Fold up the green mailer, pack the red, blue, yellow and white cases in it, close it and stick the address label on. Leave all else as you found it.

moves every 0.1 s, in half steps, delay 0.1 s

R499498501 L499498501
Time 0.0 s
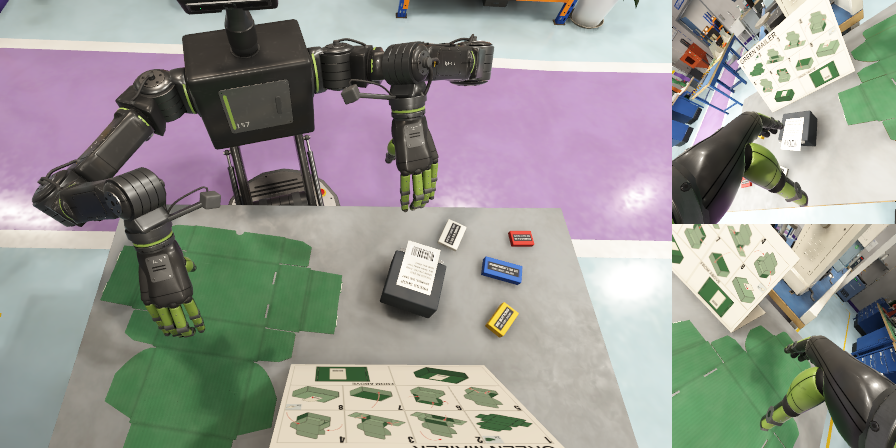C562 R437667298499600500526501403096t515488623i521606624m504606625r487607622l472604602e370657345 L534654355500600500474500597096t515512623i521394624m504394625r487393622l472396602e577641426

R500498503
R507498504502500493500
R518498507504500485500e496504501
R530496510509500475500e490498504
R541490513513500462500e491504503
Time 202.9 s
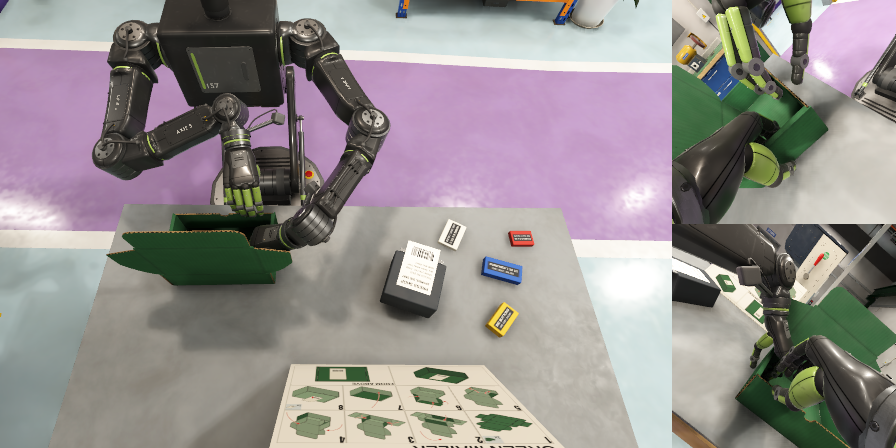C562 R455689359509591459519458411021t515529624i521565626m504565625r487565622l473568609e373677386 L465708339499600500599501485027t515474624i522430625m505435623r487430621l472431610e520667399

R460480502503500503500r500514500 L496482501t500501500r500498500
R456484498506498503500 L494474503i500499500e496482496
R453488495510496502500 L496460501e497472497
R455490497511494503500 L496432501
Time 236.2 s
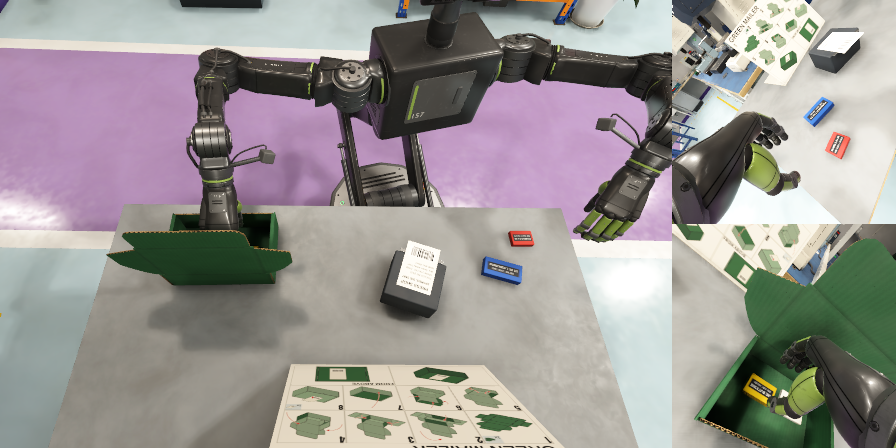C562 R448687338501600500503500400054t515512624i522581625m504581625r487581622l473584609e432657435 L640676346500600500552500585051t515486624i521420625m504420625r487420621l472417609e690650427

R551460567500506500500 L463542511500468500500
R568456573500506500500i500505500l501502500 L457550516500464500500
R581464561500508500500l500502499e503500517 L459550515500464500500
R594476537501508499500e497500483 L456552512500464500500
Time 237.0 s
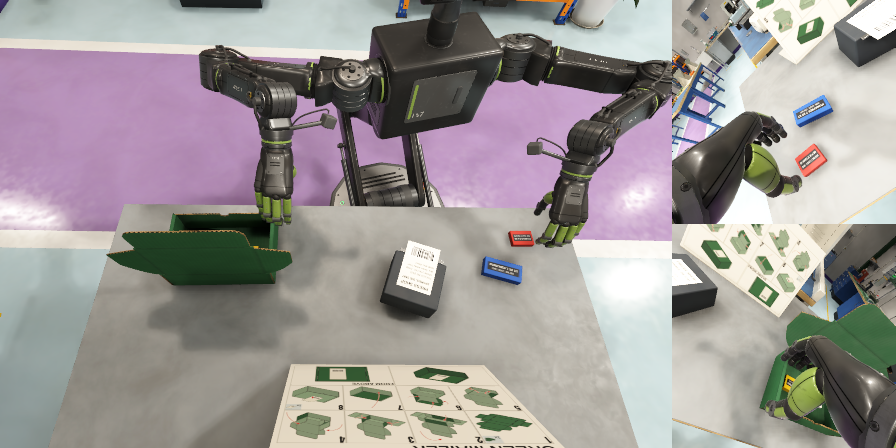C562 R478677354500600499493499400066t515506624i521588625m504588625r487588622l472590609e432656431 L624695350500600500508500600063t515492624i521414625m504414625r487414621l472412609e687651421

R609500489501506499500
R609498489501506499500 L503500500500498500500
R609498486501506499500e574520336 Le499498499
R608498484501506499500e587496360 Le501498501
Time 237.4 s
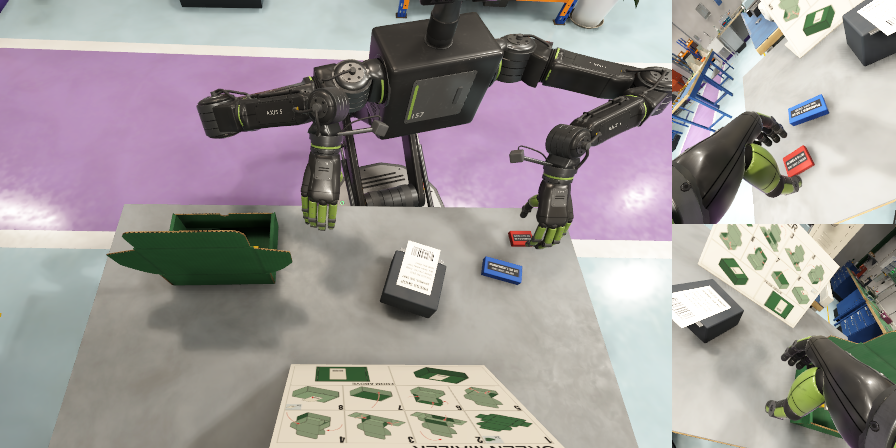C562 R505677350500600500488500401066t515506624i521588625m504588625r487588622l472590609e443661389 L621698351500600499498501600063t515492624i521414625m504414625r487414621l472412609e685652417

R606496483500506500500e592472385
R608494479500504500500e589456408
R606494477501504499500e590448426
R605494476501506499500e591446439
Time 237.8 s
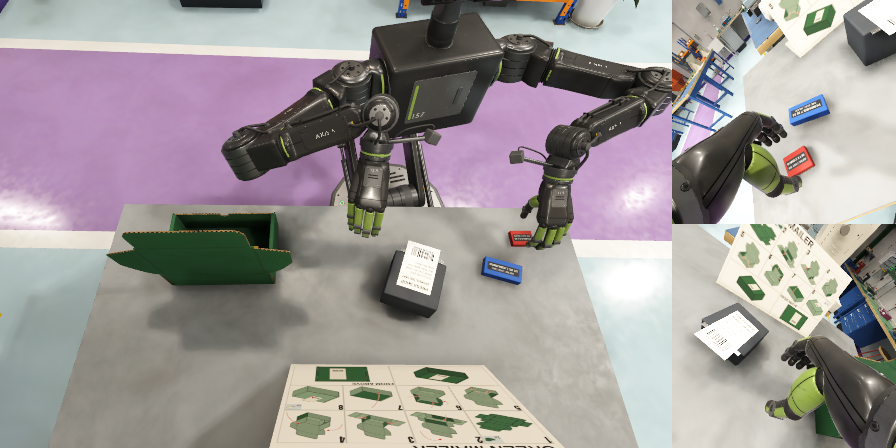C562 R525677346500600500484500401066t515506624i521588625m504588625r487588622l472590609e458656371 L621698350500600499498501600063t515492624i521414625m504414625r487414621l472412609e685652417

R597494476500506500500e587444455
R558494485e551462478
R517496497
R497498503 L497496503
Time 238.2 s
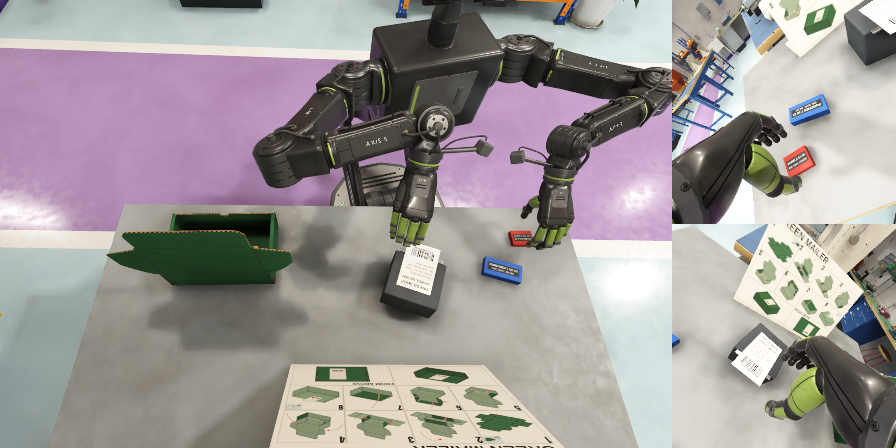C562 R544676341499600500480500402066t515506624i521588625m504588625r487588622l472590609e475645361 L621699350500600500498500600063t515492624i521414625m504414625r487414621l472412609e685652417

hold
L499504501t500495500i500504500m500505500r500504500l500504500
L503536500t500490500m500502500
L506564500t500496500m500503500l500503500
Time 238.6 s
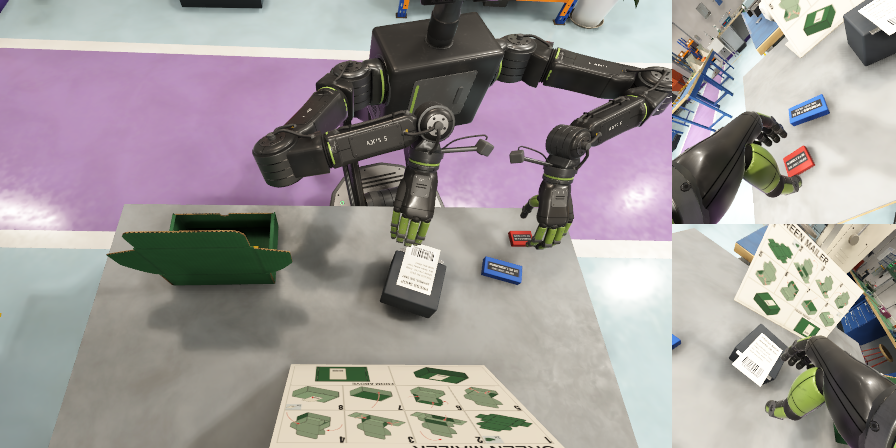C562 R544676341500600500480500402066t515506624i521588625m504588625r487588622l472590609e475645361 L621699350500600499498501600061t515491624i521415625m504415625r487415621l472413609e685652417

L504562501t500491500i500505500m500502500
L500542503500500500500t500502500i500501500
L499520501m500501500
Lt500497500i500506500m500505500r500506500l500507500
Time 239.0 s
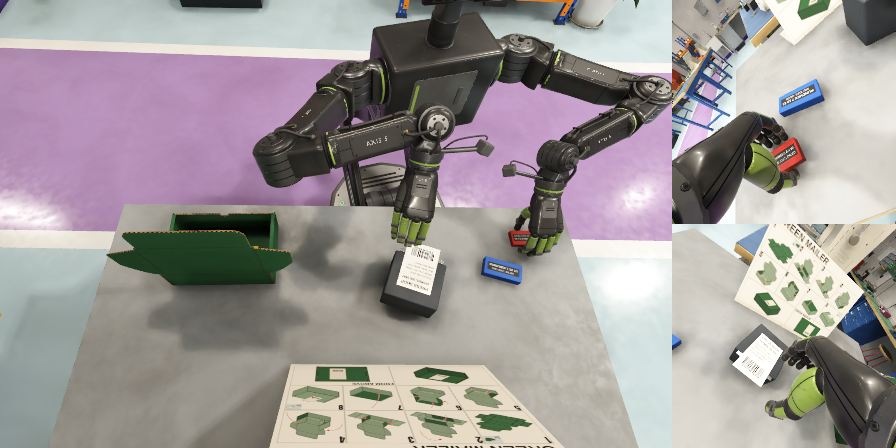C562 R544676341500600500480500402066t515506624i521588625m504588625r487588622l472590609e475645361 L622710350500600499498501600049t515483624i521421625m504419625r487418621l472416609e686658417

Lt500491500i500511500m500512500r500512500l500513500
Lt500498501i500504501m500505501r500506500l500505500
Lt501488499i500504500m500501500r500504500l500502500
Lt502476495i500510498m500503499r500503500l500502500
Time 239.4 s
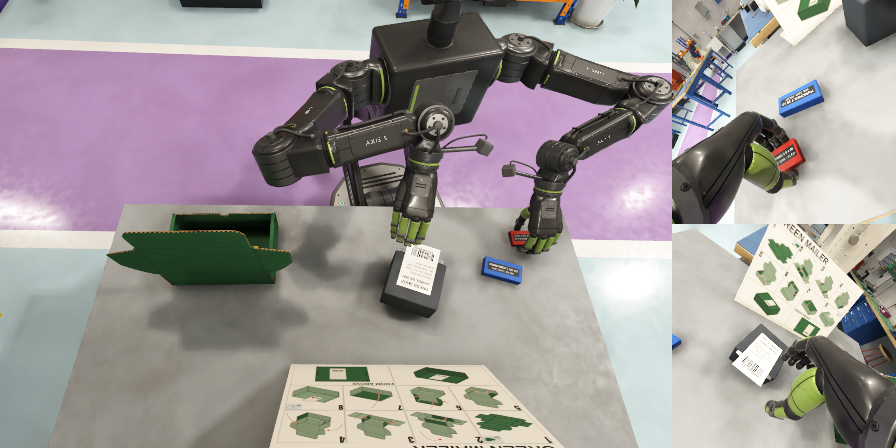C562 R544676341500600500480500402066t515506624i521588625m504588625r487588622l472590609e475645361 L621710350500600499498501600041t514482624i521426626m504427625r487426621l472425609e686658417

Lt503469491i500515496m500506498r500504500
Lt502474492r501505499
L501500504t502474492i499517496m500508498l500503500
L501482504
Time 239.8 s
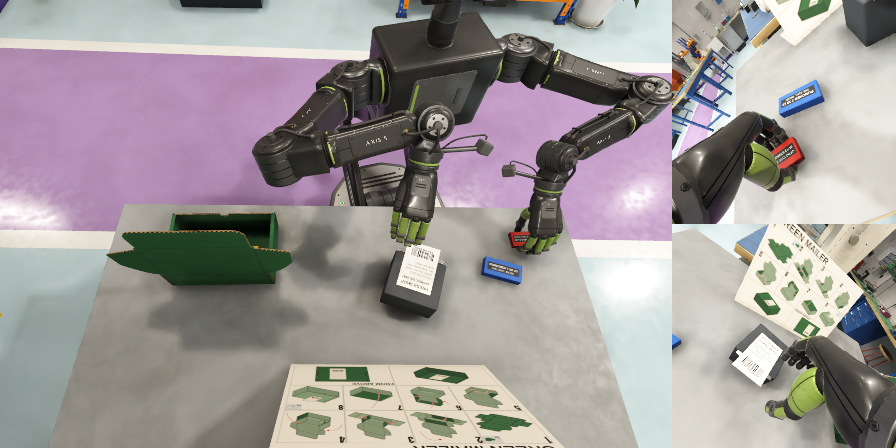C562 R544676341500600500480500402066t515506624i521588625m504588625r487588622l472590609e475645361 L621711350500600499498501600035t515476624i521427625m504427625r487427622l472428609e686658417

L500446503
L499418501e496456501
L499440501
L499478501
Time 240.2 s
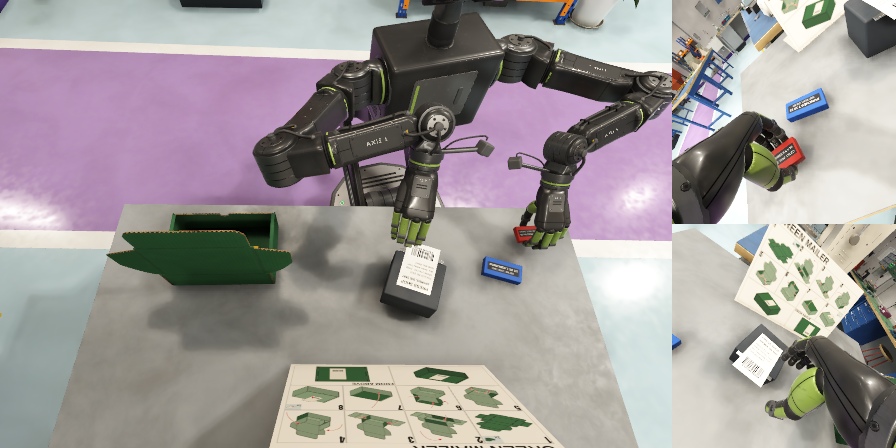C562 R544676341500600500480500402066t515506624i521588625m504588625r487588622l472590609e475645361 L622701350500600500498500600034t515477624i521427625m503427625r488428621l472430609e685653418

hold
hold
hold
R500498503
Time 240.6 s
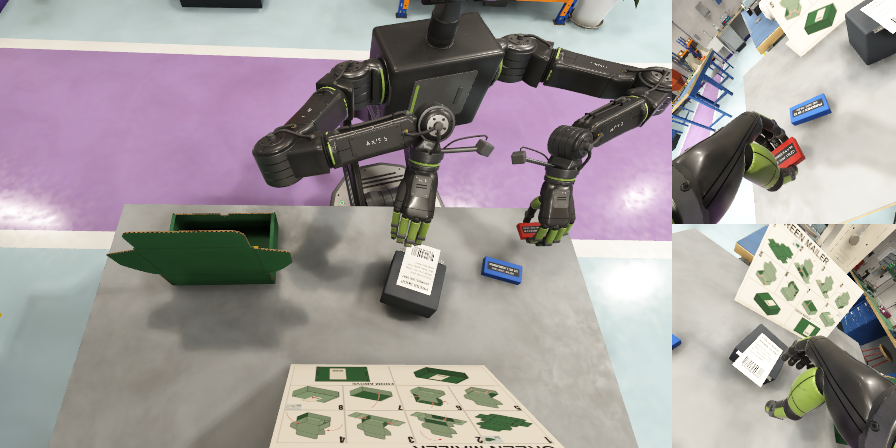C562 R544676341500600500480500402066t515506624i521588625m504588625r487588622l472590609e475645361 L621698350500600500498500600034t515477624i521427625m503427625r488428621l472430609e685652417

R525498498500502500500e523486492 L520488512500502500500
R569500488500504500500e562456484 L552472528500504500500
R602500484500506500500e591434484 L577462539500506500500
R611498482500506500500e602434490 L583462545500508500500t500474492i500516496m501507498r500504499
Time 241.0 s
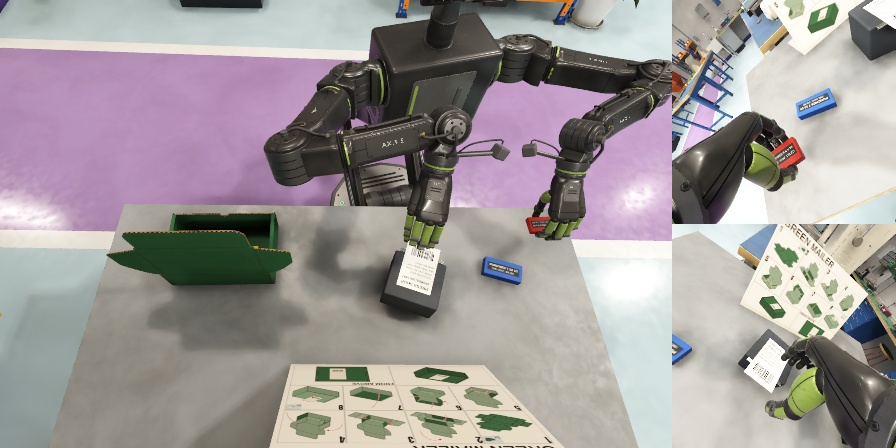C562 R557676338500600500477500403066t515506624i521588625m504588625r487588622l472590609e487637358 L631694355500600500501500600034t515477624i521427625m503427625r488428621l472430609e691652429

R608500479500506500500e605458490 L581460544500508500500
R605504479499506499500e609484489 L579460543500508500500
R601514480500506497500e606502492 L579460541500508500500
R598528480500506497500e603514494 L579460541501506499500
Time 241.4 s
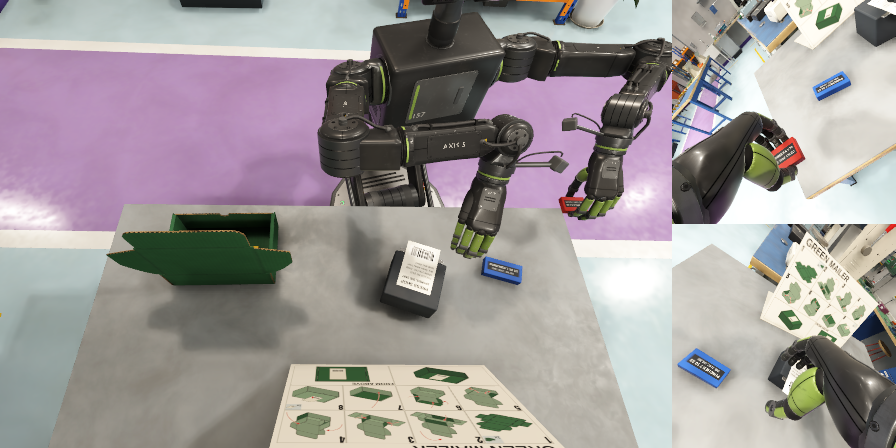C562 R580678333499600501473500404066t515506624i521588625m504588625r487588622l472590609e510631356 L649686365500600500508500600034t515477624i521427625m504427625r487428621l472430609e696654449

R592544480 L559468532501506499500
R585560484499502499500 L525484514
R575574485 L501496504
R570580485
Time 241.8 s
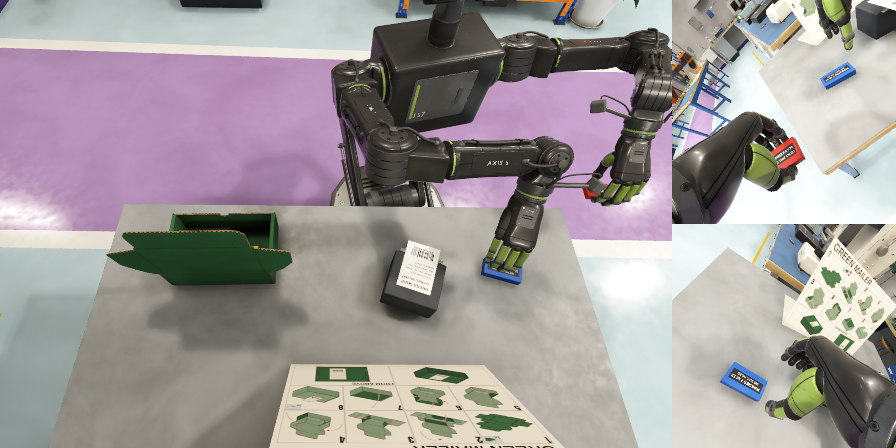C562 R598688330499600500471500404066t515506624i521588625m504588625r487588622l472590609e526636356 L658682369500600500510500599034t515477624i521427625m504427625r487428621l472430609e696655456

R551562489
R523528497
R503504500
hold
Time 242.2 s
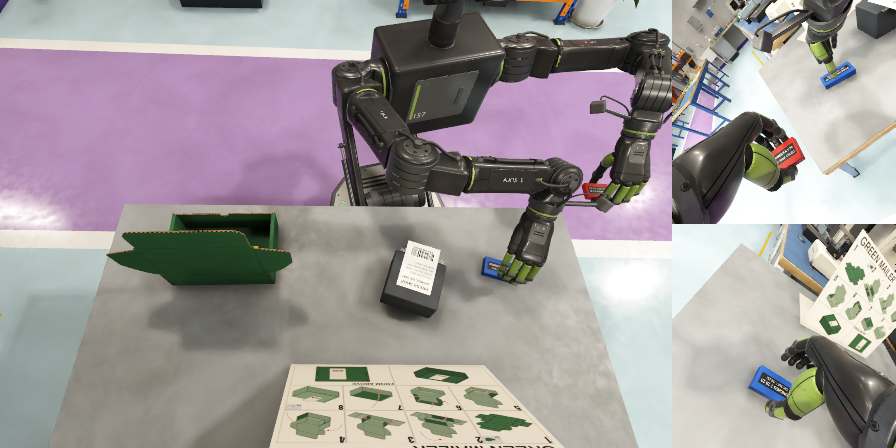C562 R607699328500600500471500404066t515506624i521588625m504588625r487588622l472590609e537644357 L657682369500600500510500599034t515477624i521427625m504427625r487428621l472430609e696655456

hold
R493536498t500503500i500498500m500499500r500495500l500496501
R489568497500498500500t500512500i500494500m500497500
R490566498t500504500i500498500m500499500
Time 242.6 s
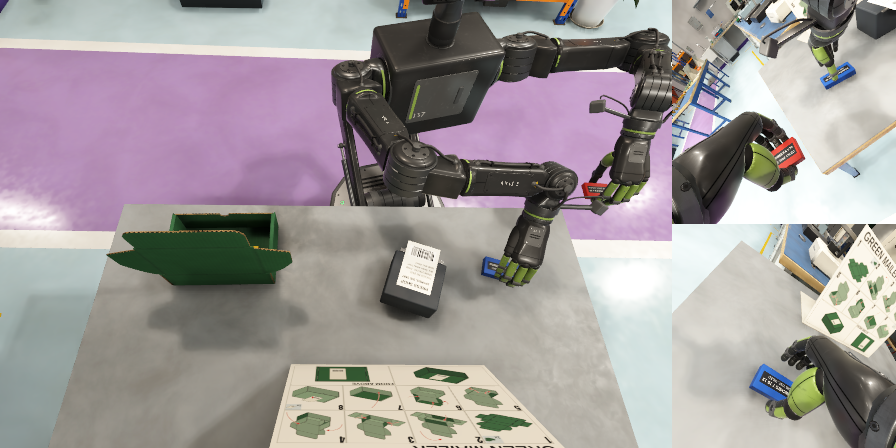C562 R606706327500600500471500404060t515510625i521585625m504587625r487584622l472587609e536649356 L657682369500600500510500599034t515477624i521427625m504427625r487428621l472430609e696655456

R494542500t500514499i500492500m500495500r500499500l500499500
R497520503t500497500i500499500m500497500
hold
Rt500492500i500503500
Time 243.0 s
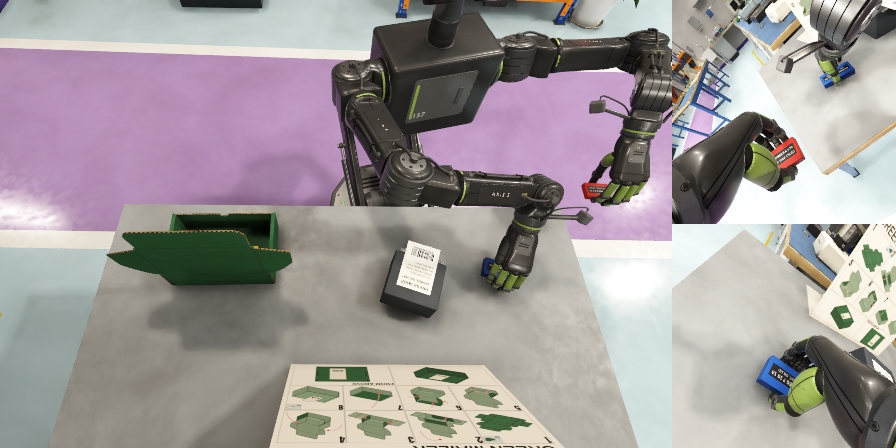C562 R605712327500600499472499404051t515516624i521581625m504584625r487584622l472586609e536652355 L657682369500600500510500599034t515477624i521427625m504427625r487428621l472430609e696655456

Rt500502500i500494500m500494500r500494500l500495500
Rt500510500i500488500m500488500r500488500l500489500
Rr500489500l500489500
Rt500504500i500498500m500495500r500495500l500497500
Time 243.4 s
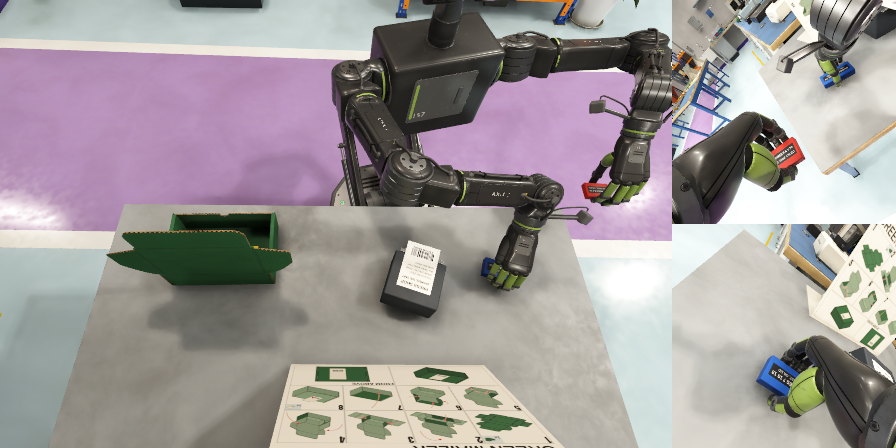C562 R605712327500600499472499404042t515517625i521574626m504574625r487574622l472576610e536652355 L657682369500600500510500599034t515477624i521427625m504427625r487428621l472430609e696655456

Rt500500499i500499499m500501500l500495500
Rt500511498i500493499m500498500r500498499
Rt501522496i499488498m500495499r500497499
Rt502529493i499484497m500493499r500496499
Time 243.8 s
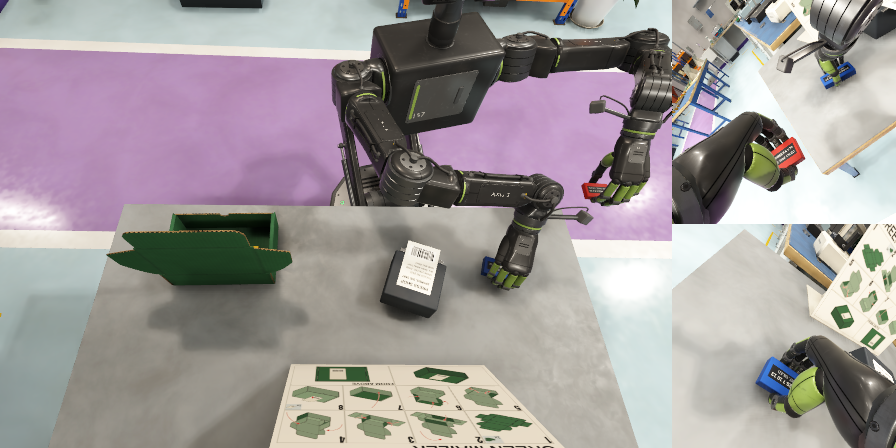C562 R605712327500600499472499404040t516518624i521574625m504574625r487573622l472572610e536652355 L657682369500600500510500599034t515477624i521427625m504427625r487428621l472430609e696655456

R499502504
R497492503t502529492i500483496m501492498l500498500
R497476503r501496499
R499440501t501528492
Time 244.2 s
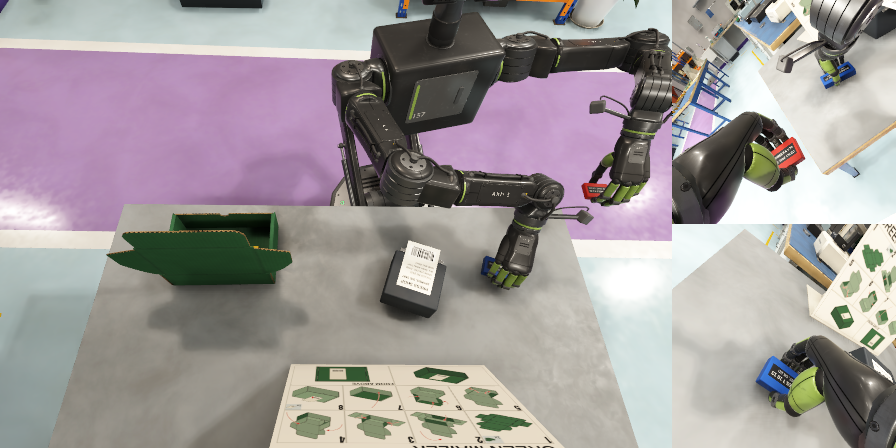C562 R605711327500600500472500404039t516519624i521574625m504573625r487573622l472571610e536652355 L657682369500600500510500599034t515477624i521427625m504427625r487428621l472430609e696655456

R497416503
R497438503t500528492i499482496l501498499
hold
hold
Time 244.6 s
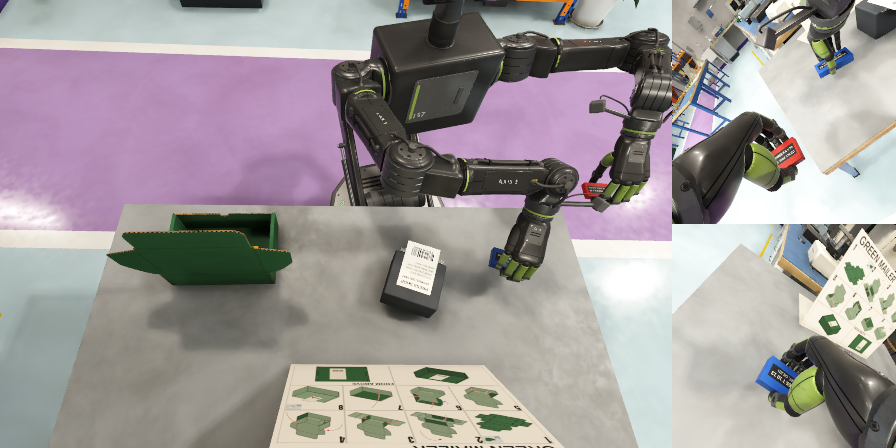C562 R605699327500600500472500404039t516519624i521573625m504573625r488573621l473570609e535646356 L657682369500600500510500599034t515477624i521427625m504427625r487428621l472430609e696655456

hold
hold
R497454503
R497410503e503452514 Lt499474492
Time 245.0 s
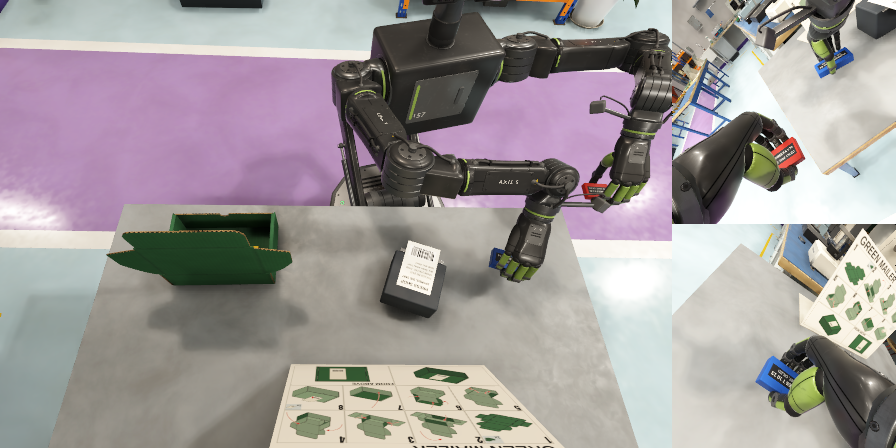C562 R605698327500600500472500404039t516519624i521573625m504573625r488573621l473569609e535646356 L657682369500600500510500599034t515477624i521427625m504427625r487428621l472430609e696655456

R497392503e504442518
R497396503t500527493i499483496m500492498l499500500e505448520
R496398501e510452521
R497406500e511458523
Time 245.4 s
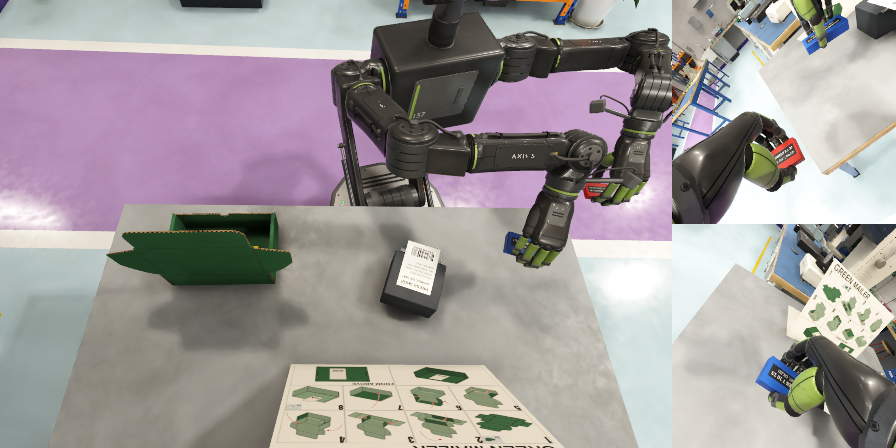C562 R605675327500600500471500404039t516519624i521573625m504573625r488573621l473570609e536635359 L657682369500600500510500599034t514477624i521427625m504427625r487427621l472430609e696655456

R499440501
R497478503t500526494i500484497l500499500
Rr500497500
Rt499525494
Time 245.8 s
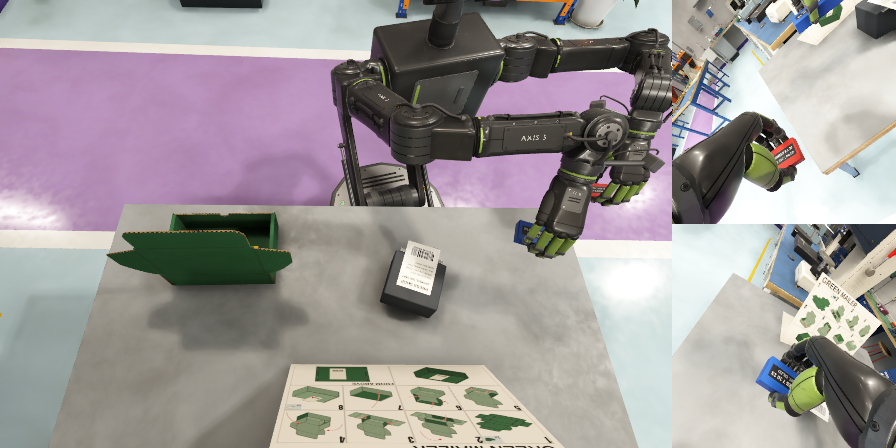C562 R605665327500600500471500404039t516519625i521573626m504573625r488572621l472569609e537629362 L657682369500600500510500599034t514477624i521427625m504427625r487427621l472430609e696655456

Rt499525494i499486497m500493498
Rt500523494i499487497m500494498r500496499
Rt500522495i499488497 L499496501 B499498500
Rt500521495 Lt501474492i500515497 B497493498
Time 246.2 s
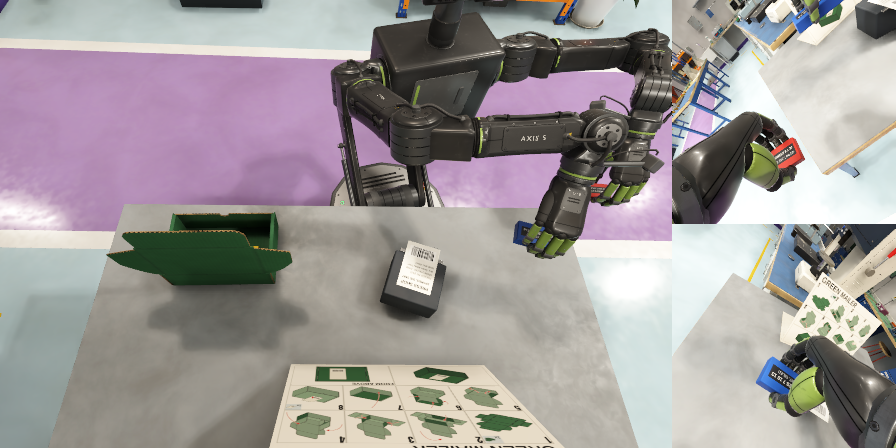C562 R605665327500600500471500404039t515518624i521573626m504573625r487572622l472569609e536629362 L657682369500600500510500599034t514477624i521427625m504427625r487427621l472430609e696655456

Rt500523494i500487497 B495486496
Rt501526494i500486497m500493498 B492478494
Rt501528493i500484497m500492498 B489471492
Rt501529492i499484496 B486464490
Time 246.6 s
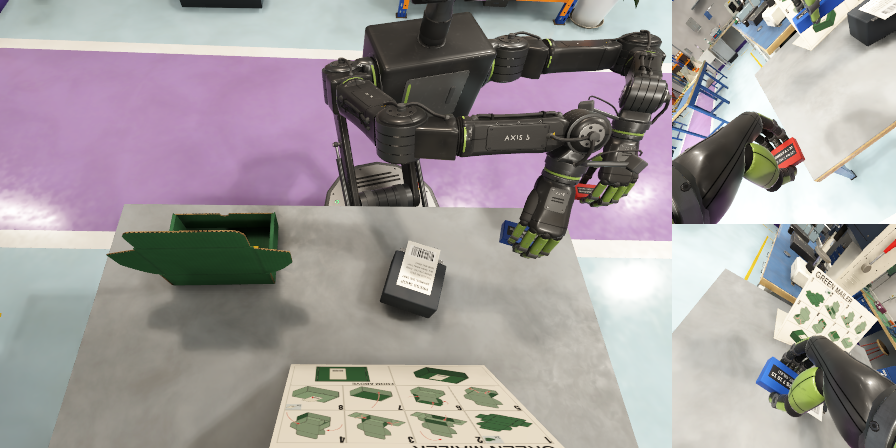C562 R596666327500600500470500405039t515518624i521573626m504573625r487572622l472569609e529629363 L649682368500600500512500599034t514477624i521427625m504427625r487427621l472430609e690655455

B484458488
Rt501528492 B482453487
Rt501527493 B480448486
B478443484
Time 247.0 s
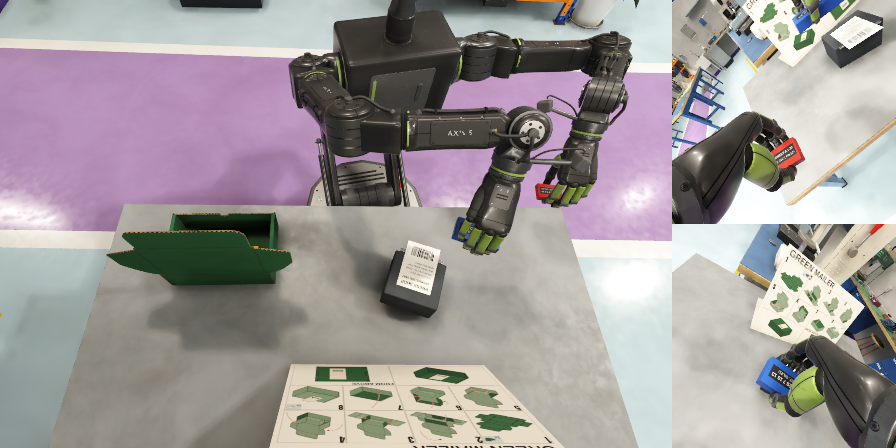C562 R567665329500600500466500406039t515519624i521573626m504573625r487572622l472569609e500629368 L621682368500600500516500599034t514477624i521427625m504427625r487427621l472430609e665655452

Rt501525494i500485497m501493498 Lt502474492 B476440483
B475437483
Rt500524494i500487497 B475436482
Rt500523495 B475435482
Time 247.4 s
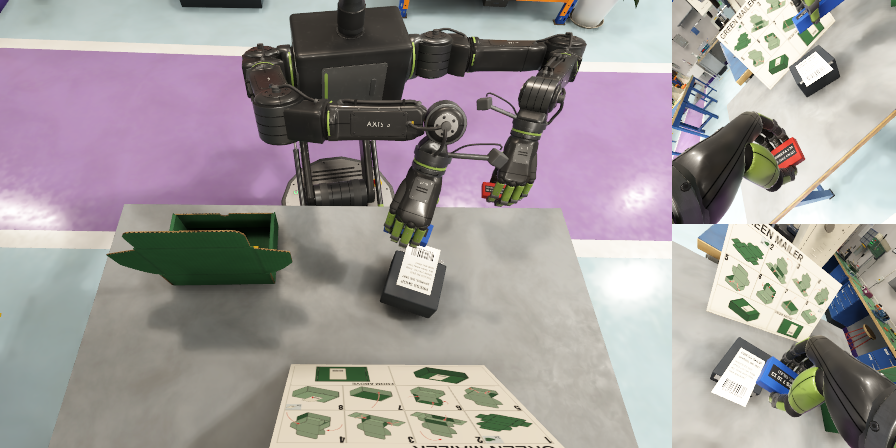C562 R530665333500600500461500408039t515518624i521573626m504573625r487572622l472569609e466629375 L587682369500600500521500598034t514477624i522427625m504427625r487427621l472430609e635655451

Rt500522495m500494498 B474435482
B475436482
B475438482
Rt500524494 B476440484
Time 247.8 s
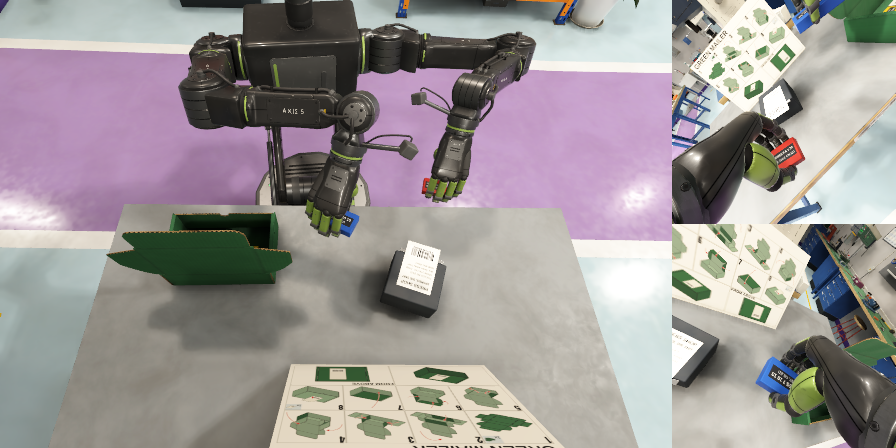C562 R498665338500600500456500410039t515518624i521573626m504573625r487572622l472569609e440629382 L556682371500600500526500597034t514477624i522427625m504427625r487427621l472430609e612655451

B478444485
B480448486
Rt501526494i500486497m500493498 B482453486
Rt501526493 B484459488
